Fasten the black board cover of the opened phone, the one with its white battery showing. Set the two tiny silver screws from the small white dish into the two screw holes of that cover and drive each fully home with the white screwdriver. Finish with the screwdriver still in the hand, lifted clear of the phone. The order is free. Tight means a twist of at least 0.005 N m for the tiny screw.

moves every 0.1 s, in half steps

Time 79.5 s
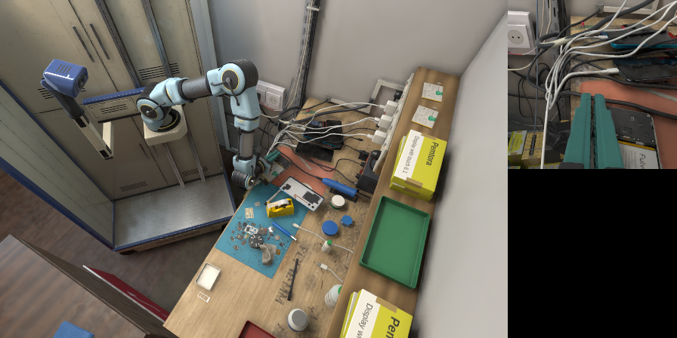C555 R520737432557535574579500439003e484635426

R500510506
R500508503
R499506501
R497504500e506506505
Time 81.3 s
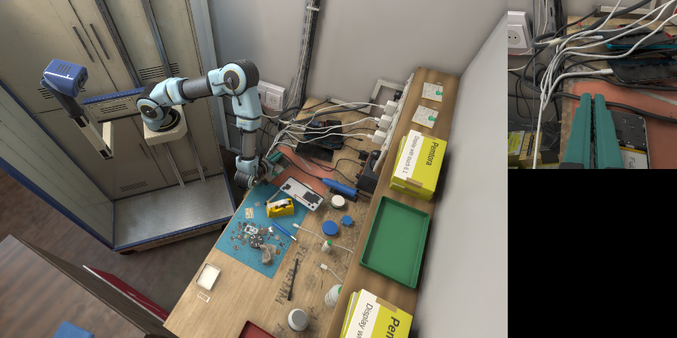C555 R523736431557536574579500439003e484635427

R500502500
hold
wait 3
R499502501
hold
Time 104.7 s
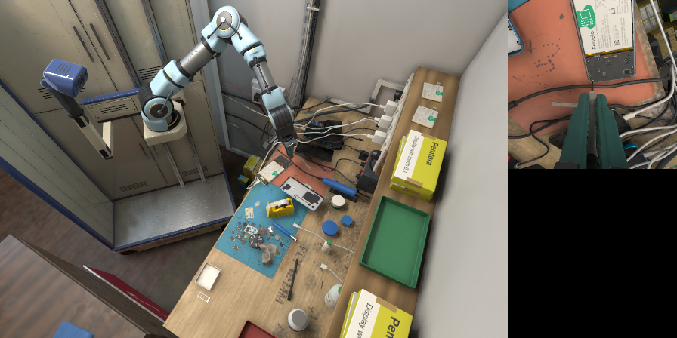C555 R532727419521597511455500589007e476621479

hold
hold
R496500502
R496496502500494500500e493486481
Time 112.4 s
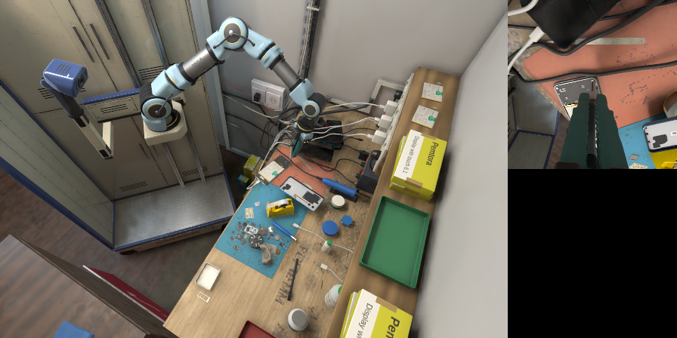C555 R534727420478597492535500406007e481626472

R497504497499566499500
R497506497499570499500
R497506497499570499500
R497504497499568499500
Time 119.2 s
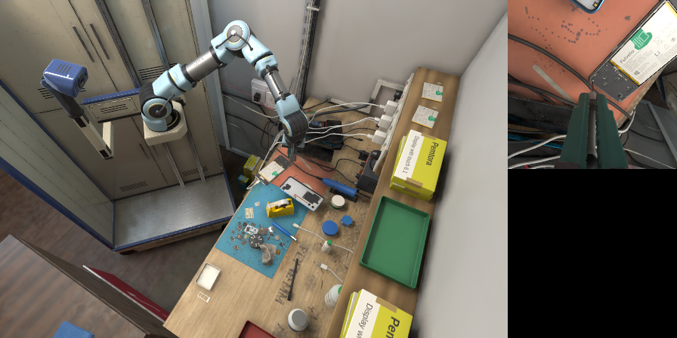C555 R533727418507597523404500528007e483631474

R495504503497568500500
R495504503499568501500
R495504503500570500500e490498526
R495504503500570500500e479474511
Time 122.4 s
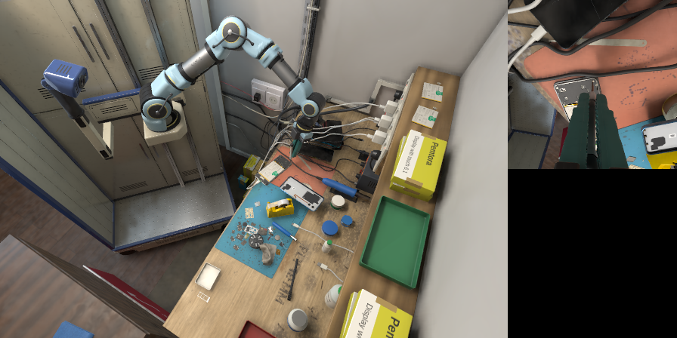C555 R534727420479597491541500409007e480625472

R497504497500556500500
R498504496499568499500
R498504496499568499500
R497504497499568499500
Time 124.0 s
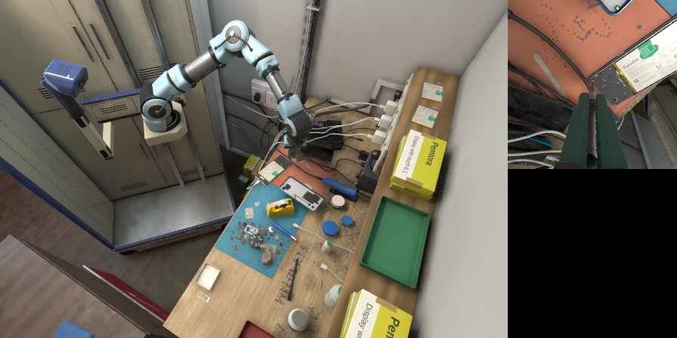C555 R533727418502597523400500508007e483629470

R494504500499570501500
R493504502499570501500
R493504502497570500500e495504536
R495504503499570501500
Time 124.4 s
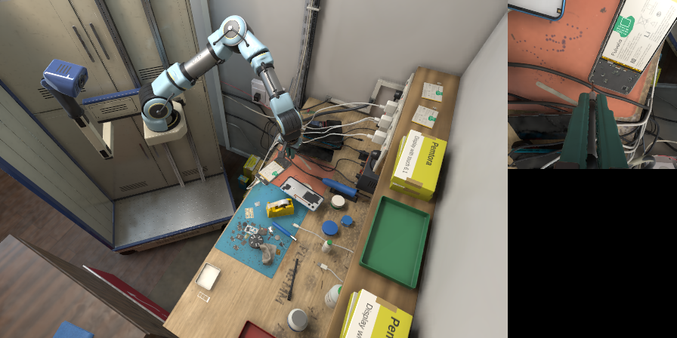C555 R532727419513597519418500557007e481628476

R495504503499568501500e489494525
R495504503500568500500e478470507
R495504503500564500500e473460494
R496500504499540501500e478468491
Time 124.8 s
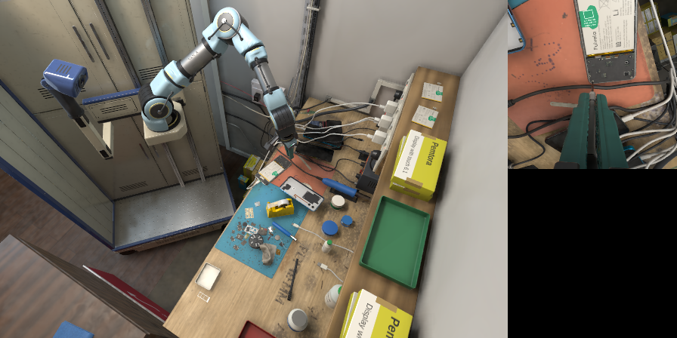C555 R532727419520597511453500588007e477622479

R497496503499508501500
R500494500500460500500
R500496500501418501500
R501498499501402501500
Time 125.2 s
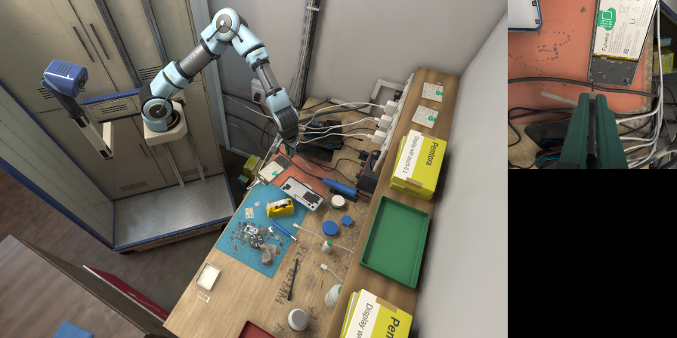C555 R532726419513598517423499563007e476620473

R501500499503398500500
R501500499501398499500
R503498500501398499500
R501498501500398500500
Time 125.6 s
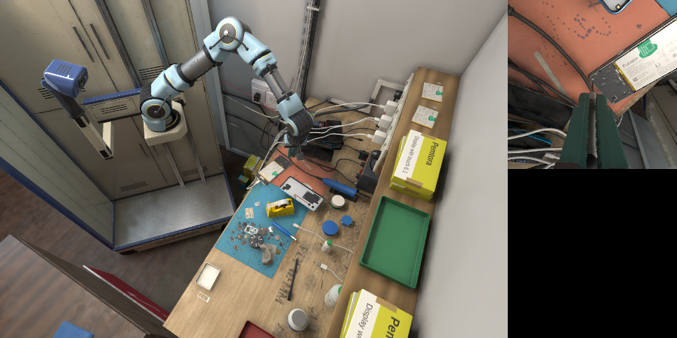C555 R533726419498597523400500490007e480622464

R501500501500398500500
R503502503500398500500
R502502504500398500500
R500500506500398500500
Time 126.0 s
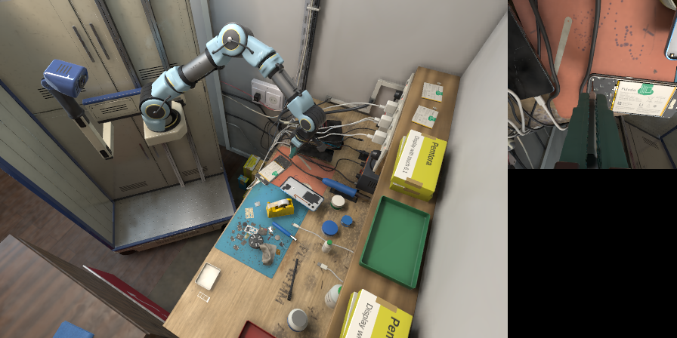C555 R534726419482597514437500423007e482625461

R500500506500398500500e504506514
R500500506500398500500e507516541
R499500504500398500500e503518556
R498500506500398500500e496508555
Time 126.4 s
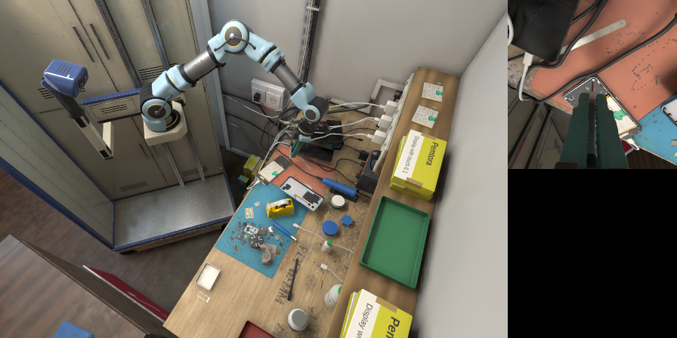C555 R534726420478597498510500400007e482627469

R499498504500406500500e490496542
R497498503500442500500
R497500503500480500500
hold
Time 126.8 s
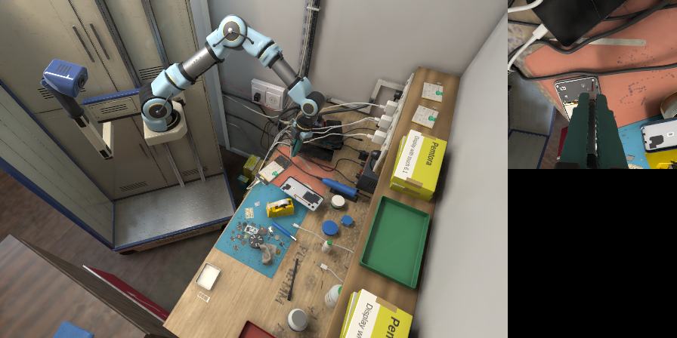C555 R534726420480597490544500410007e480626474

hold
R499502501
R499506501
R497508500
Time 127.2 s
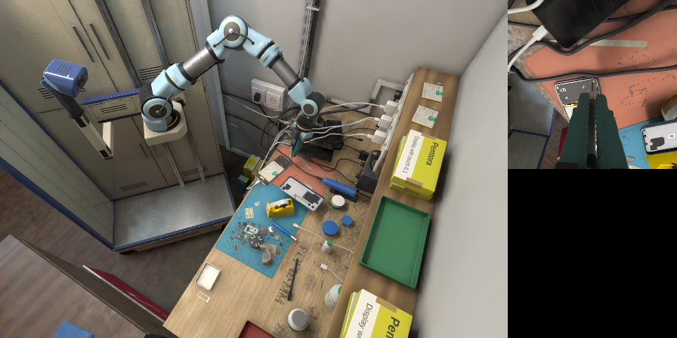C555 R534727421480597490544500410007e480626475

R497506500500504500500
R499504499500528500500
R498504496500556500500
R498504496499568499500
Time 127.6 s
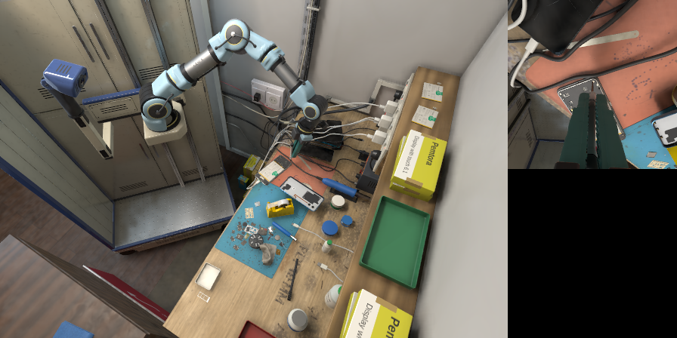C555 R534727420478597496518500402007e482628473

R497504497499568499500
R497504497499568499500
R497504497499570499500
R496504499500570500500
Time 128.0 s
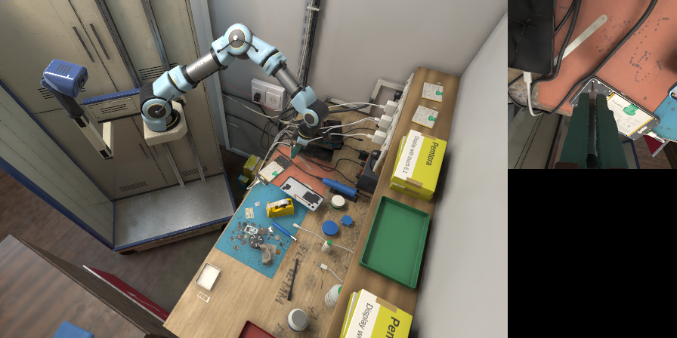C555 R534727419479598508466500406007e485632471

R496504499500570500500
R496504499497570500500
R496504499497568500500
R493504499500568500500
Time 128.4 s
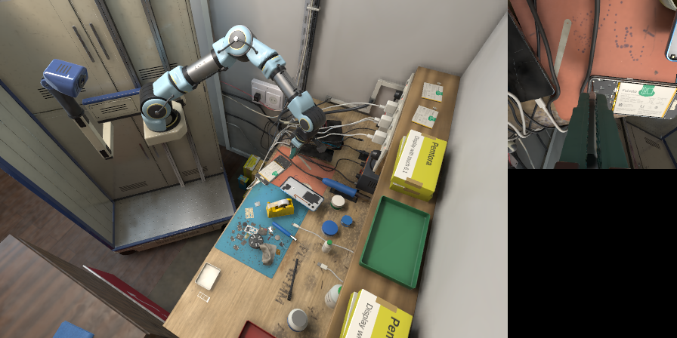C555 R534727419486597517424500435007e485633470

R493504499500570500500
R494504500499570501500
R494504500497570500500
R494504500499570499500
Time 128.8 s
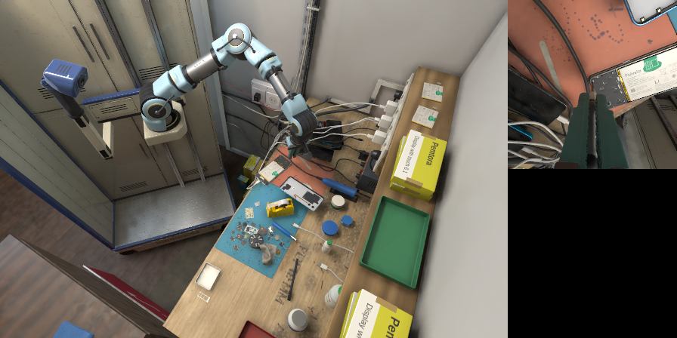C555 R533727418496597522402500482007e485632471

R493504502500570500500
R493504502499568501500
R495504503499568501500
R495504503499570501500
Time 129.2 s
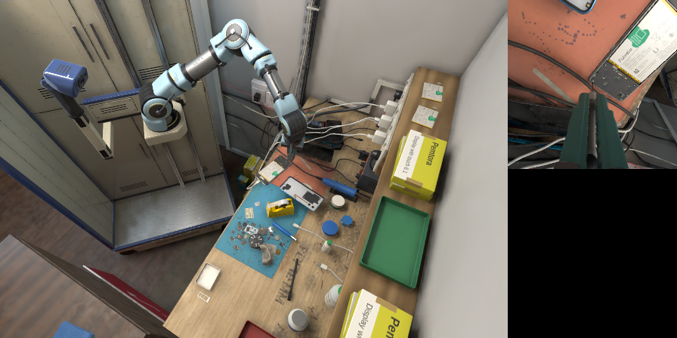C555 R532727418508597521406500534007e483630475

R495504503500570500500
R495504503500570500500
R496504504499568501500e489496528
R496504504499568501500e480474514
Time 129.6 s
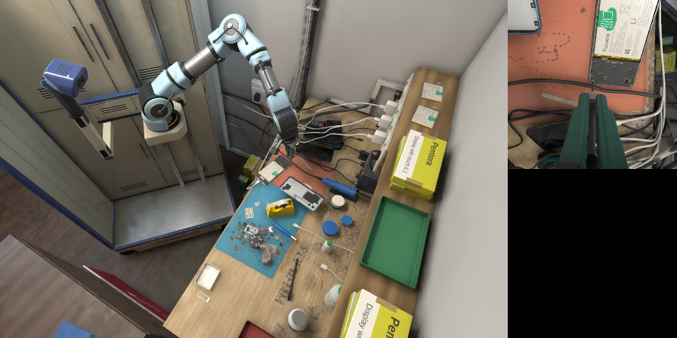C555 R532727419517598514435500576007e481629481

R496502504500564500500e474460499
R496498504500542500500
R496494504500508500500e491488495
R499494501500458500500
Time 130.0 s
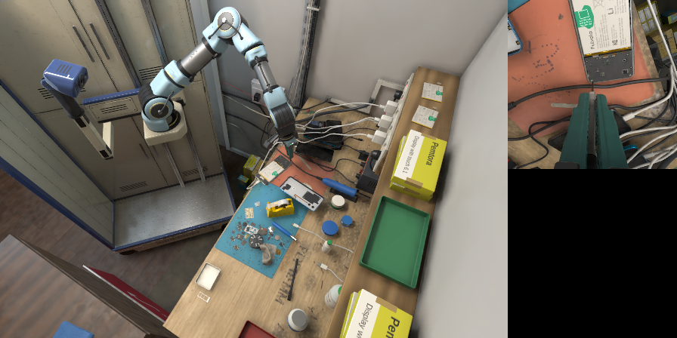C555 R531727419519598511450500586007e476623481

R500496497501418501500
R503498497501402501500
R501500499501398499500
R501500501501398499500
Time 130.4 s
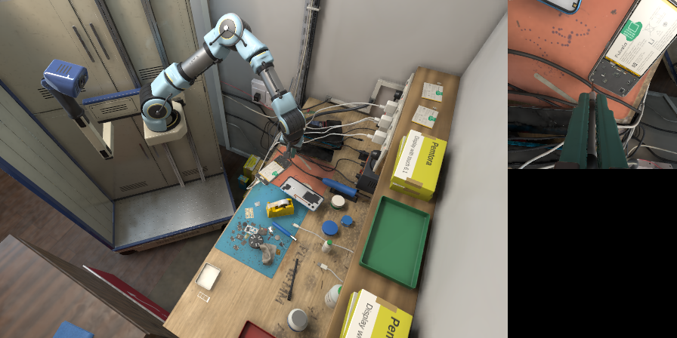C555 R532726419507597521404500529007e479623470

R503500500500398500500
R501500501500398500500
R503500503501398501500
R503500503500398500500
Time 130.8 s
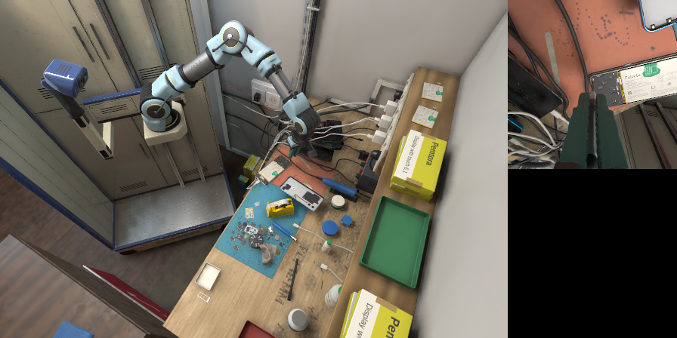C555 R533726419489597520412500453007e482625464

R502502504500398500500
R500500503500398500500
R499500504500398500500
R500500506500398500500e499502526
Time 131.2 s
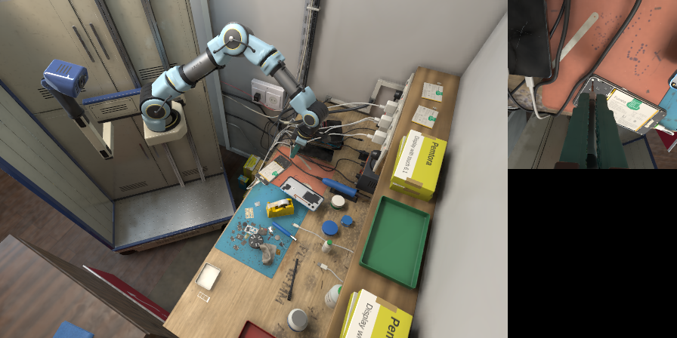C555 R534726419479598506471500404007e482626464

R499500507500398500500e501512547
R498500506500398500500e494504548
R498498506500406500500
R499498504500442500500
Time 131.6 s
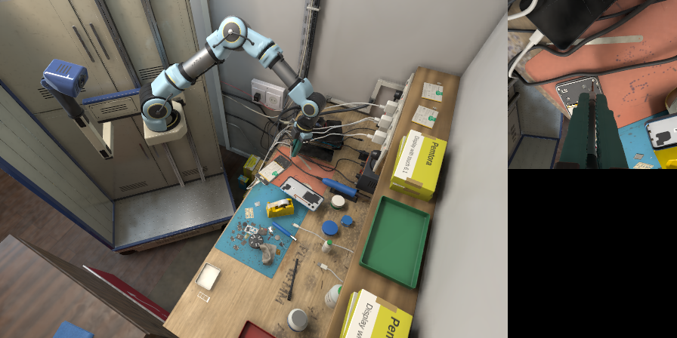C555 R534726420480598491541500409007e480625473

R499500501500480500500
hold
R497500503500500500500
R497500503
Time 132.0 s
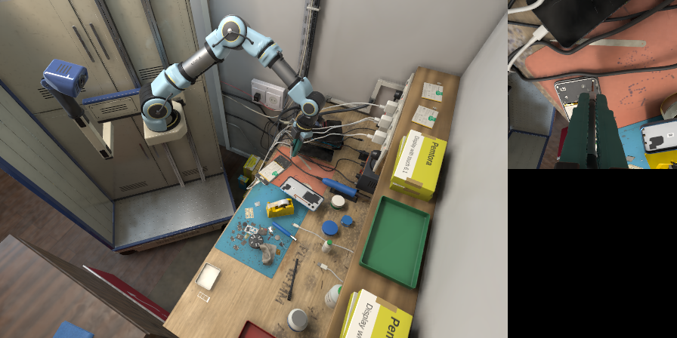C555 R534726421480598490544500410007e480625473

R497502500
R496506499
R497508500
R497508500500504500500
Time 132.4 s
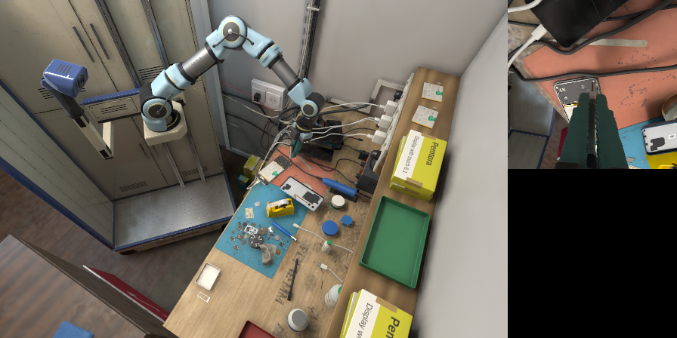C555 R534727420480597490544500410007e480625473

R499506499500522500500
R500506497500542500500
R498506496499552499500
R497506497499554499500
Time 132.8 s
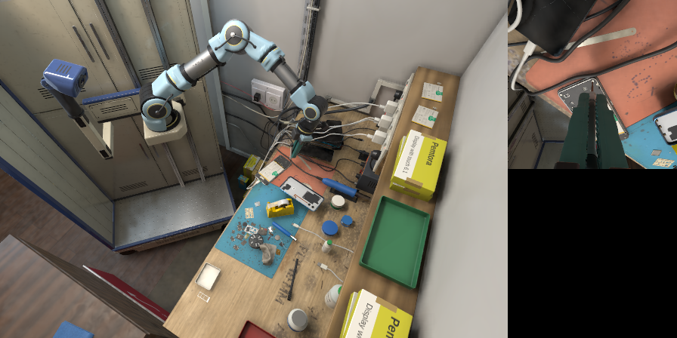C555 R534727420478597497514500401007e482628471

R497506497499554499500
R497506497499550499500
R499506499499532499500
hold
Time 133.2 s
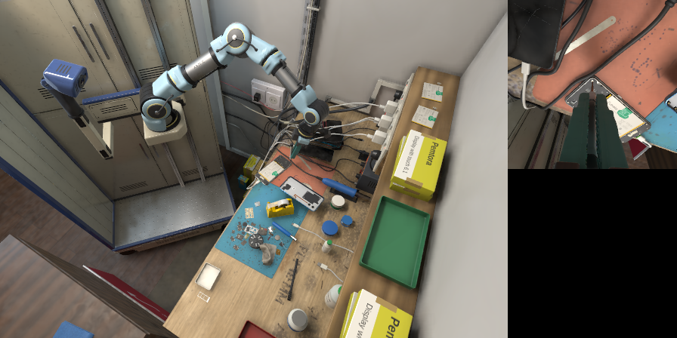C555 R534727419478597503486500401007e484630470

hold
R497506500499524499500
R497506500499546499500
R496506499499554499500
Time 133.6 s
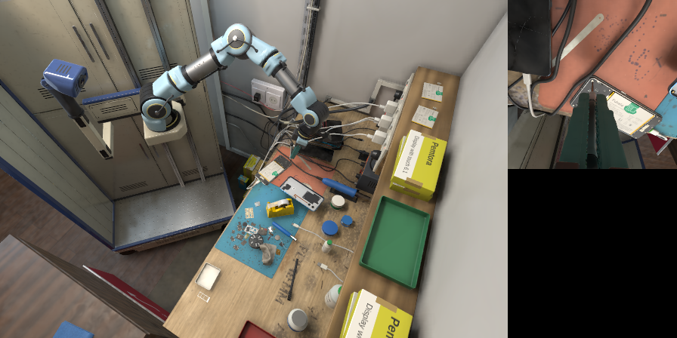C555 R534727419479597508464500407007e484631469

R496506499499554499500
R496506499500554500500
R496506499500552500500
R496506499499532499500
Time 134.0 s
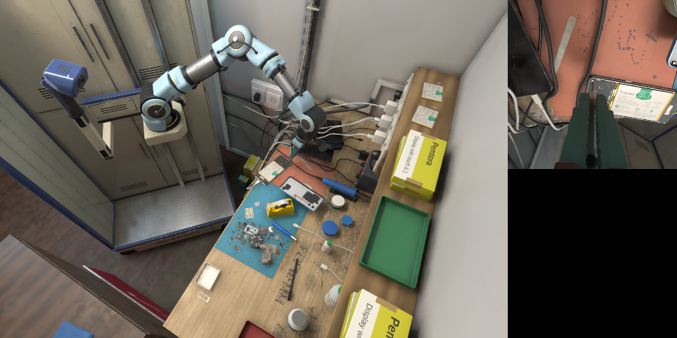C555 R534727419483597515433500426007e485631468

R497506500499512499500
hold
hold
R499494501
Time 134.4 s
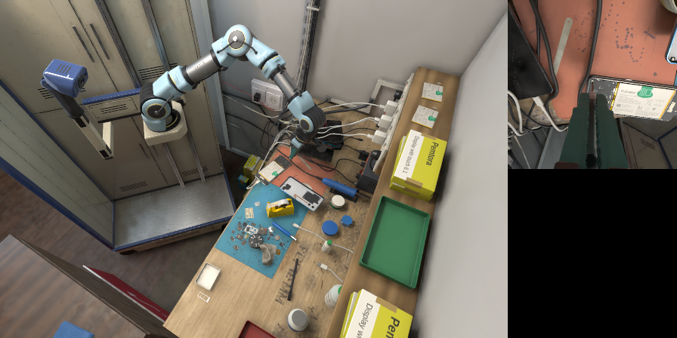C555 R534727419484597516431500428007e485631468

R497482503499494499500
R492480509500466500500
R487488515500434500500
R479494527500420500500
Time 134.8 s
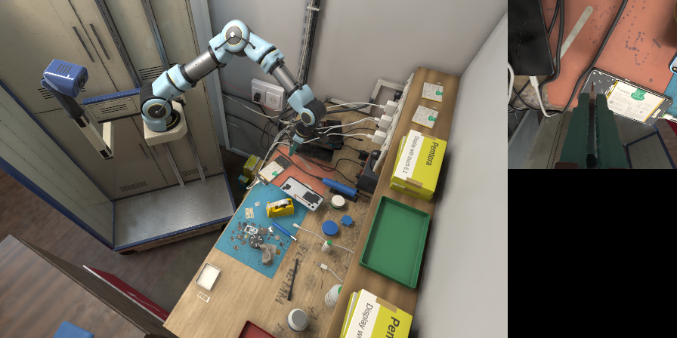C555 R532724421480598509459500409007e483628470

R471496536500418500500
R467500537499418501500
R468502536499420501500
R473504530500420500500
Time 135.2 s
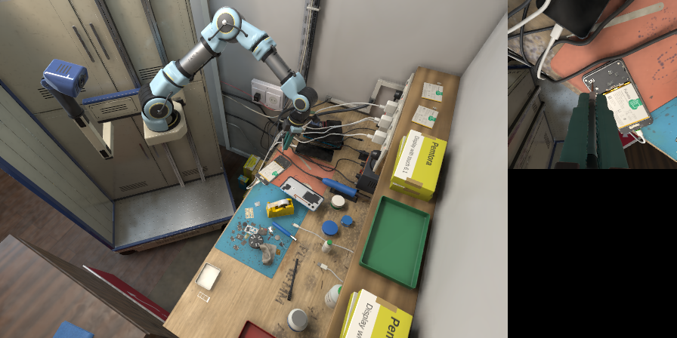C555 R525724429479598495520499402007e476621478

R481506521501424501500
R489506512501454501500
R496508504500484500500
hold
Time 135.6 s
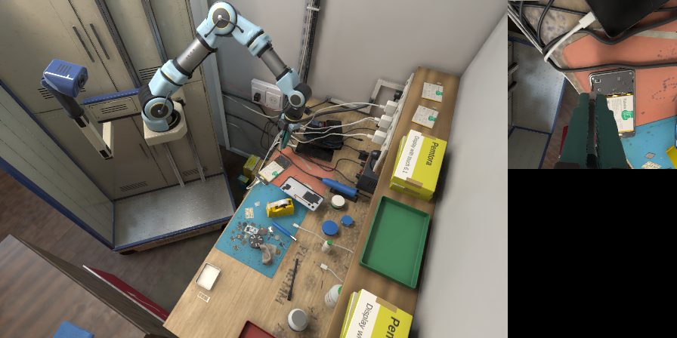C555 R524726431481598489548500412007e472617481

R499502501
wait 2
R499502501
R501504501
R500504500
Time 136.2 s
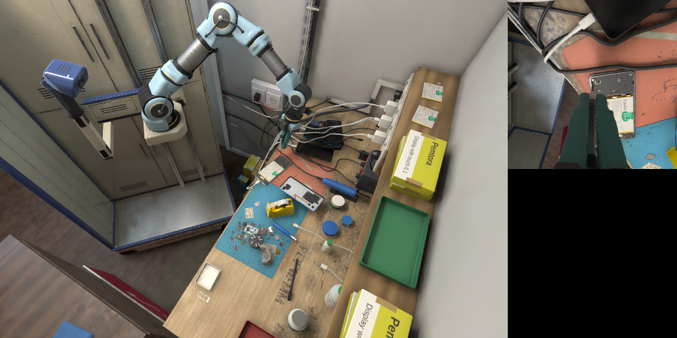C555 R524726431481598490547500412007e472618481

R497504500
R497506503
R497506503
hold
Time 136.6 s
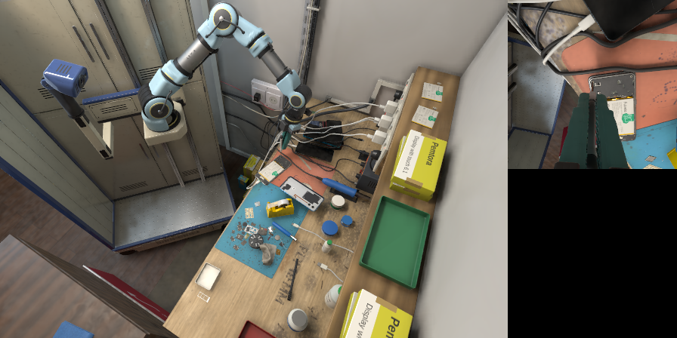C555 R524727431481598490547500412007e473618481

R497502500
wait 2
R497498500
R497496500
R497496500
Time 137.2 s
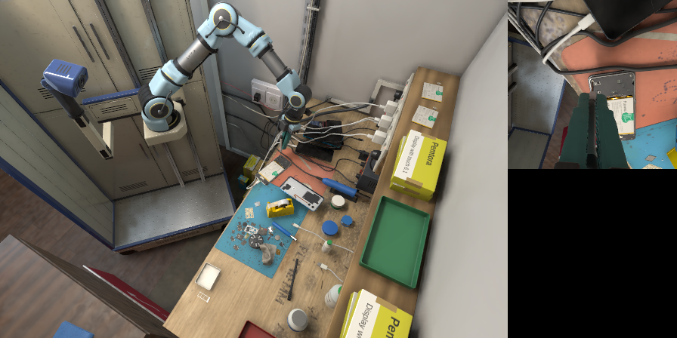C555 R524727431481598490547500412007e472618481

hold
R497502500
R499504501
R499506501
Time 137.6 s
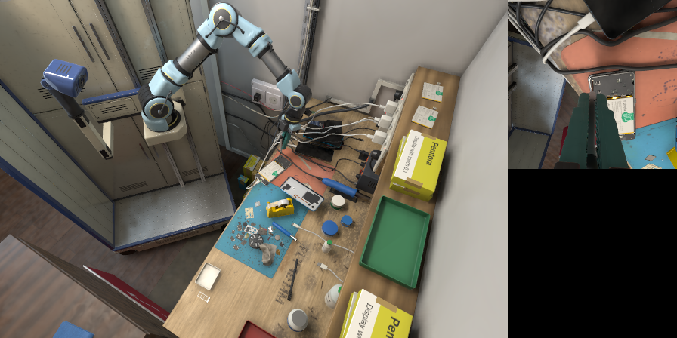C555 R524727431481598490547500412007e473618481

R497506500500504500500
R497506500500530500500
R497506497499556499500
R497506497499566499500
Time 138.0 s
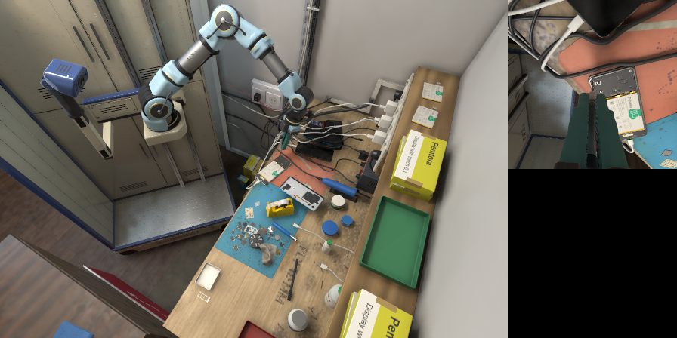C555 R524727430479598494527500404007e474620480

R497506497500568500500
R497506497500570500500
R496506499499570499500
R496506499497570500500
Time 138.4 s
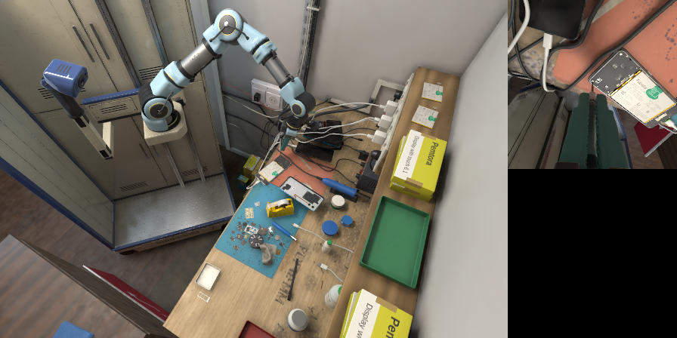C555 R524727430479598506476500403007e477623479

R496506499499564501500
R496506499500540500500
hold
hold
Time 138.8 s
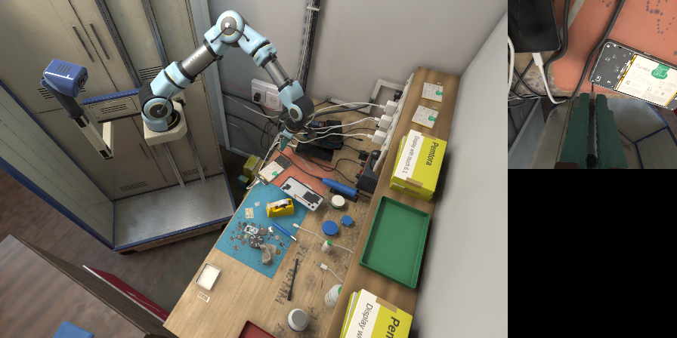C555 R524727429481597512448500415007e478624478

R494506500499530499500
R494504500499560499500
R494504500499568501500
R494506500499568501500
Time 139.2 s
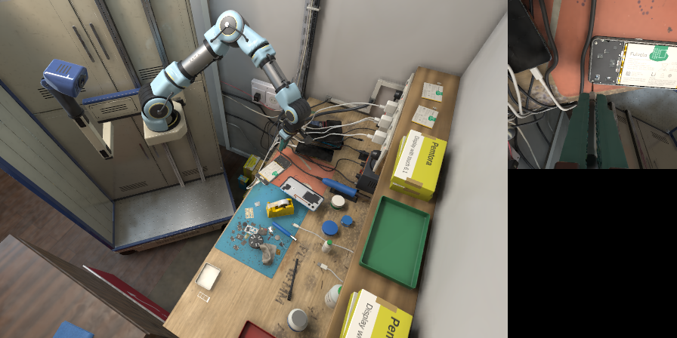C555 R524727429486598517422500438007e478624478

R494506500500570500500e497494497
R494504500500570500500e491484492
R494504500500570500500e487478488
R494504500500564500500e484476488
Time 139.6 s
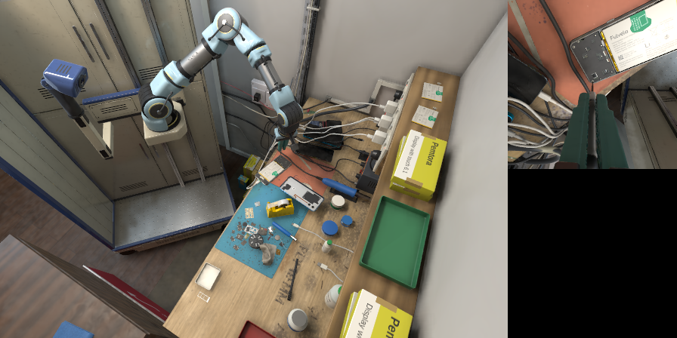C555 R523727429497597522401500485007e476621477

R494504500499540501500
hold
hold
R496504502500530500500e493488493
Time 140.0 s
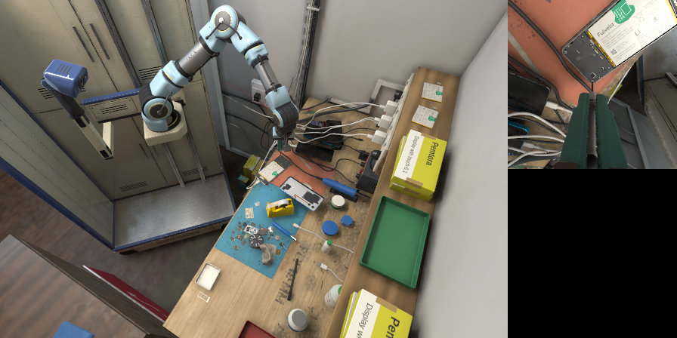C555 R523727429500597522400500502007e475619476

R496506502500560500500e482474490
R496506502499568499500e478470489
R495504503499568501500e475470489
R495504503499570501500e474468485
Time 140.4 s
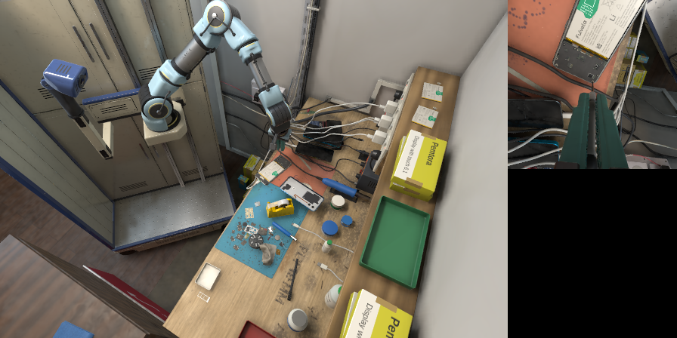C555 R522727429511597520412500548007e470612474

R495504503500570500500e474470490
R495504503500570500500e474474490
R495504503500564500500e475476489
R496504502500540500500e487486491
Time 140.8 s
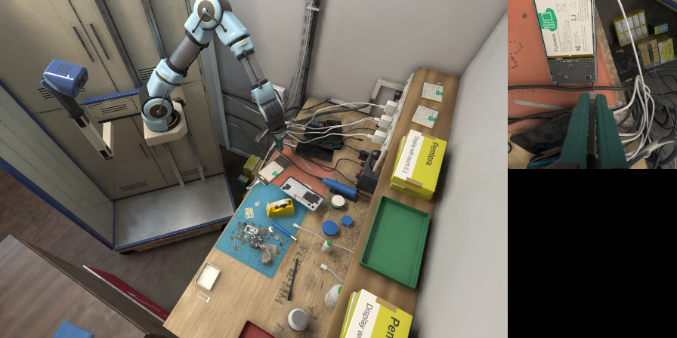C555 R522727430519597512447500585007e463606471

hold
hold
hold
R497500503
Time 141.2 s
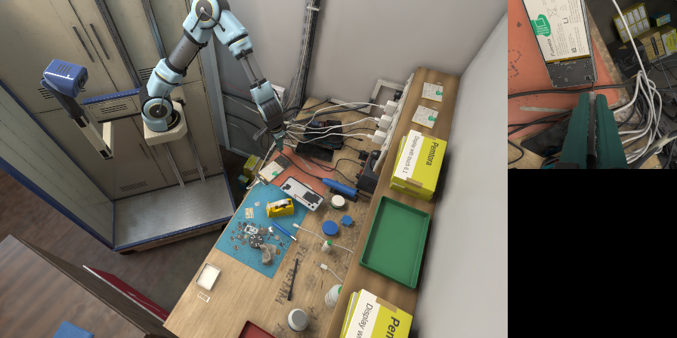C555 R522727430520597511452500588007e463605471

R499496501499494501500
R500496500500458500500
R501498499500418500500
R501498499500400500500
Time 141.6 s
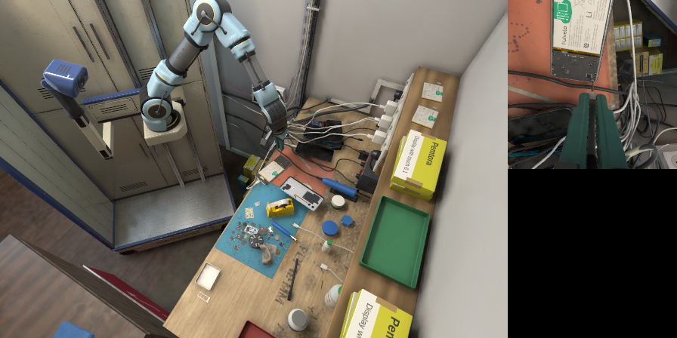C555 R522726429513598517420500561007e464605467

R500500500501398501500
R500500500503398500500
R503500500501398499500
R503500500500398500500
